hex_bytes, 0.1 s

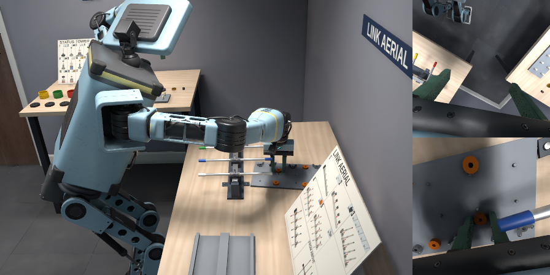R 221 848 1342, 0 100 0, -98 0 19, 30. L -245 491 1825, 0 100 0, -27 0 96, 110. Base. Camera 1628, -3 46 89, 100 7 0

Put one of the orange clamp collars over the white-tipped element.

7FD80480280A7F6800FFF800800800800800800000800800800
